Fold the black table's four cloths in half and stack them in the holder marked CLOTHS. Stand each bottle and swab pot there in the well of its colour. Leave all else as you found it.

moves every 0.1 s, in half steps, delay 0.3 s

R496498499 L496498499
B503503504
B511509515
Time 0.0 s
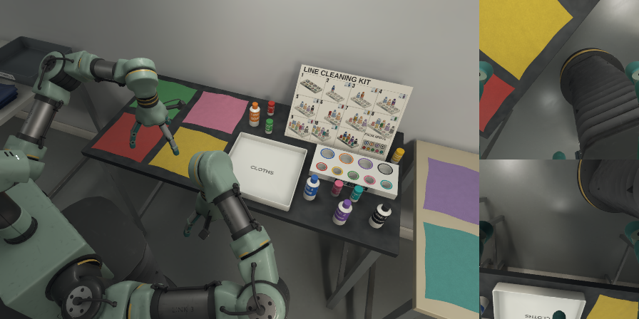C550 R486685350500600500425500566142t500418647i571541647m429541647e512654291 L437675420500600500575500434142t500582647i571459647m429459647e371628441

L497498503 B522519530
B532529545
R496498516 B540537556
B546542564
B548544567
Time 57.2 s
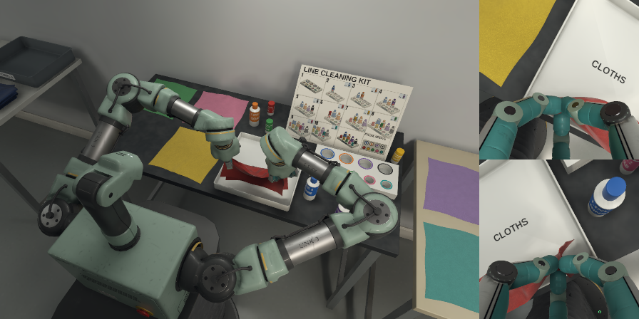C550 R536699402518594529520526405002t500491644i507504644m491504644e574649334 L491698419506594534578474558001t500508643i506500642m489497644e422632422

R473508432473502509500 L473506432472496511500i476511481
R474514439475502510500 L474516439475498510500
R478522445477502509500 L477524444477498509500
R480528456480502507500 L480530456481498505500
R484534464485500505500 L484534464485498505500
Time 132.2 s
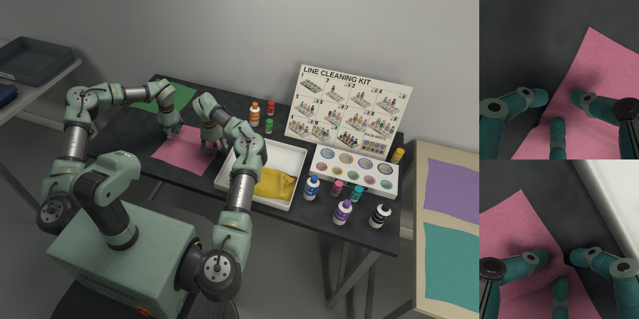C550 R477732460508600502509501400027t500478647i519511647m482512646e510668400 L429732483496600507582499557028t500522646i519489646m482488647e377655437

R493500480m495501503 L495500485
R491500479m494503503 L496500483m497500501
R491500477t500501499m493505503 L494498483m496498502
R491500477m492506503 L495498481m495497502
R493498480m492508504 L494496483m495495502
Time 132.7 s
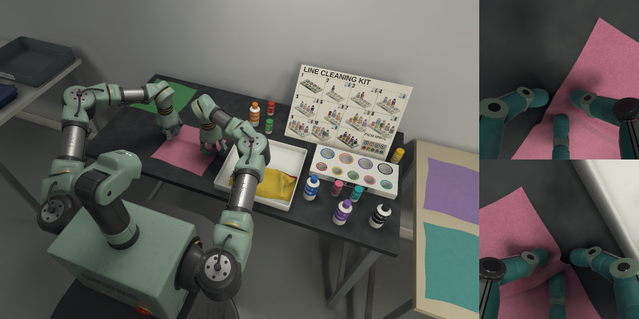C550 R476733458509600502508502400025t500477647i519511647m484506645e512668399 L428733481496600508582499557025t500522647i519489646m484494645e375654437

R495494485m492508504 L496492488m494494502
R497488490m492509504 L498488493m494494503
R498484493m492509503 L500482496m495494502
R500484496 L501482496m497496502
Lm501499500
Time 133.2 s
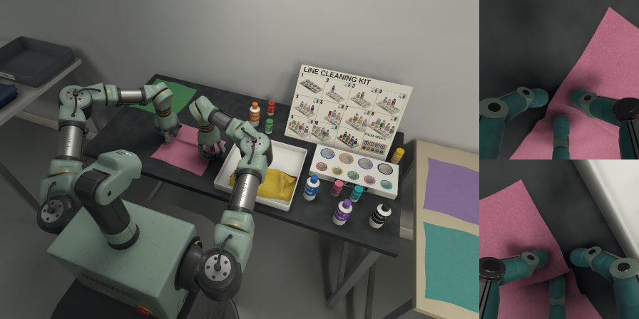C550 R474732455509600502508502400026t500478646i519511647m482508647e513667399 L427732478496600508582499557027t500522646i519489646m481492646e372653436

Rm503498499 Lm503501499
Rm505496498
L501496498
hold
Rm502498499
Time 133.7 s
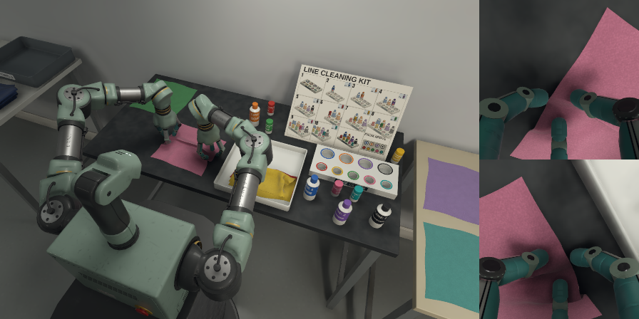C550 R474730455509600502508501400031t500478646i519511647m476515649e513666398 L426730478496600508582499557030t500522646i519489646m479488647e372652436

hold
R500492496 L500492496503500499500
R497486492505496498500 L499486491505496498500
R493478491508492497500 L497478486510494497500
R490470488513488494500 L496470481512490496500
R487468482513488494500 L494470476515490495500
R482474474513490494500 L491476469513492494500e467480485
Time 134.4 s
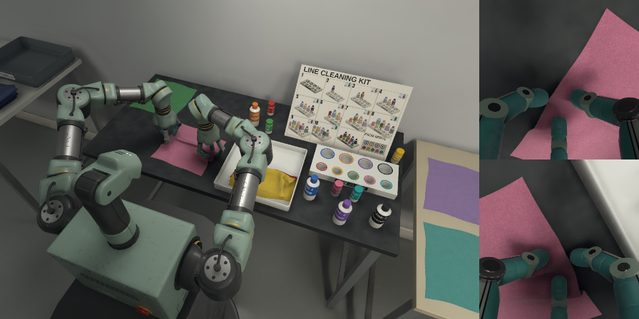C550 R474730455509600502509501400027t500478646i519511647m481511647e513665398 L426730478496600509582498557029t500522646i519489646m480489647e371652435

R479482466513494494500 L490484460513496494500
R475488458513496494500e512502496 L486490452513498494500
R473494453512498496500e512502496 L486494447513500494500
R472496451512498496500e510504497 L483496444513500494500
R473502453512498496500 L484500447510502495500
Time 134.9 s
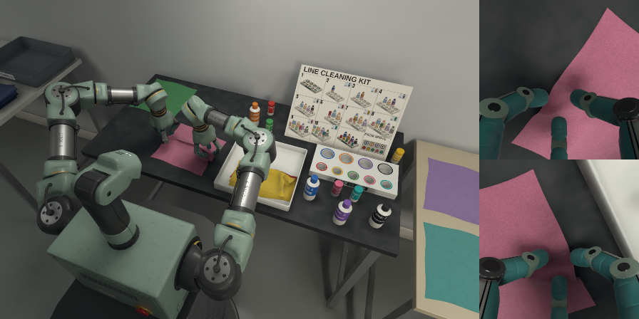C550 R471725452512599511516509402027t500478646i519511647m481511647e516661397 L425725474499599517579490561029t500522646i519489646m480489647e365648433

R476506457510498495500 L486506454510500497500
R481516465508500497500 L488514463507500498500
R488526476 L493524474
R493532485 L496530483
R497532490 L498530489
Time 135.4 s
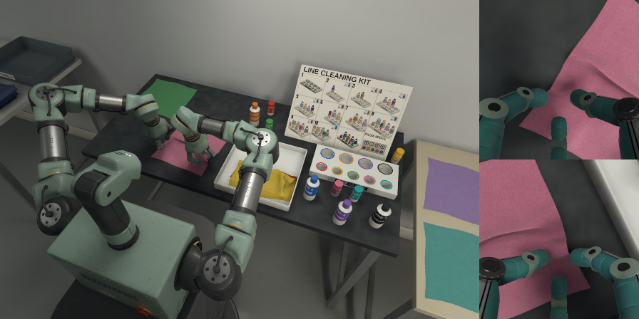C550 R466725443515597520518517403027t500478646i519511647m481511647e518661397 L422725465502597525578483560029t500522646i519489646m480489647e356647429

R497526490 L499524491
R498516489 L498514489
R497506486 L497504486
R496500483 L496500483
R495498479 L495498481
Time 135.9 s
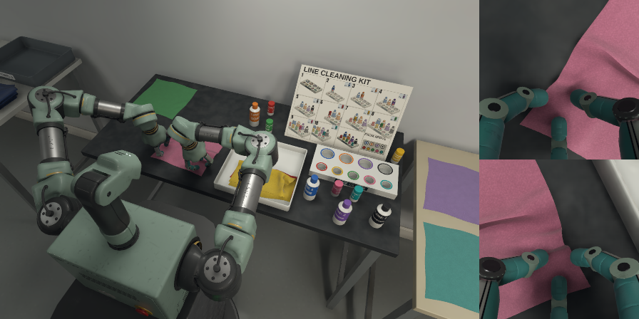C550 R464731440516596521518519403027t500478646i519511647m481511647e517665397 L421731461503596527578481560029t500522646i519489646m480489647e355650430

R493498478m498502501 L495498481
R494498476 L493498480m498498501
R494498476m497503502 L493498478
R492498476m497504502 L493498478
R492498476m496504502 L493498478m497497501
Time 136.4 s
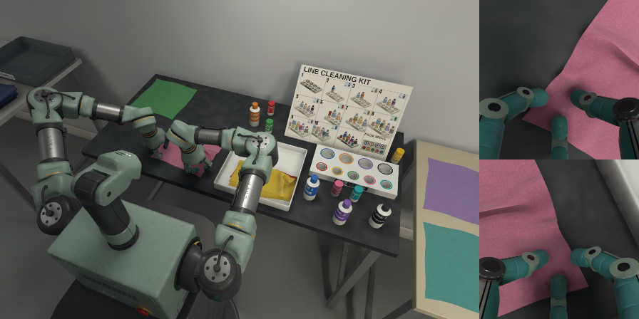C550 R463732438516596521518519403026t500478646i519511647m483509646e517665397 L420732459503596527578481560027t500522646i519489646m482490646e354650429

R492498476 L493498478
R492498476m496505502 L493498480m496496502
R493498478 L495498481
R495498481m495505502 L496498483
R497496486m495505502 L497494486m496496502
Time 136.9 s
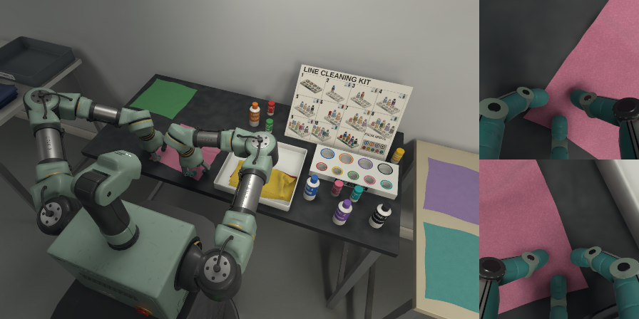C550 R462732434516596522518519403026t500478646i519511647m483509646e518665397 L419732455503596527578481560027t500522646i519489646m482490646e352650429

R498490489m495505502 L497488490
R500480496m495505502 L500480496m496495502
R502470501497500501500 L503470503497500501500
R509464514494500504500m499501500 L509464516495500502500m501500500
R518462531490500505500m502498499 L513460533490500505500m502503499
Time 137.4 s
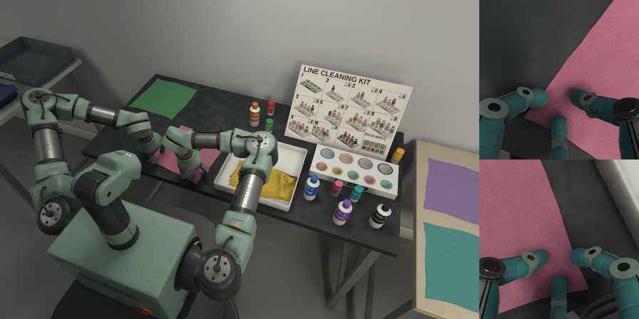C550 R460731431516596521518519403027t500478646i519511647m481511647e517665397 L417731453503596527578481560028t500522646i519489646m481489647e351650428

R523466535489500506500m503497499 L516466536488500504500
R518478526m503497499
L506488511
hold
hold
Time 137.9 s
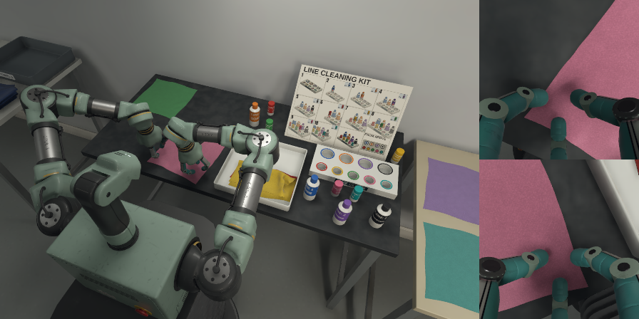C550 R462726434514597517517515403029t500478646i519511647m479513647e518661396 L419725456501597523578485560029t500522646i519489646m480488647e353647428

R501496498 L501496498
hold
R504498501498502499500t500491501i507504500m493504500 L503498503t500509500i507495500m493496500
R509500505497504501500t500489501i509505500m491505500 L505500508497502501500t500511500i509494500m491495500
R515502512495506502500 L509502516495504502500
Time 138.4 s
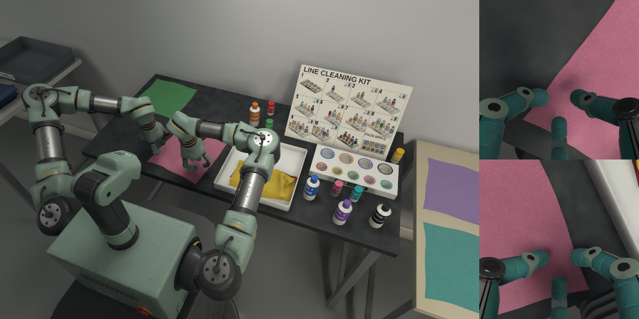C550 R463724436513598515517513402028t500478646i519511647m481511647e519661396 L419724458501598520578487561029t500522646i519489646m480489647e354646428

R521506519495508502500t500495500i505503500 L512504524494506504500
R524506522492510503500 L514506531492508503500
R527508525490510503500 L516506536492508505500
R528508528490512505500m499500500 L515506540492510505500
R529508530490512505500 L517508541492510505500
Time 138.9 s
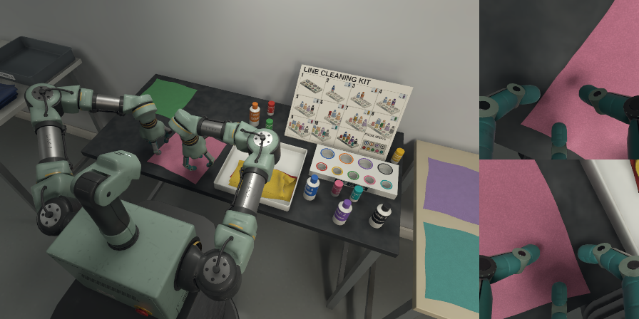C550 R465725437513598513515511402047t500468647i527516647m473516647e519661396 L420725460500598518579489560049t500533647i527484646m472484647e356647429

R530508529492512505500 L517508541492510505500
R530508529492512505500 L517508539490510505500
R526512523492510503500 L515512534492508503500
R520518516495508502500 L510516525495506502500
R512522509 L507520515497504501500
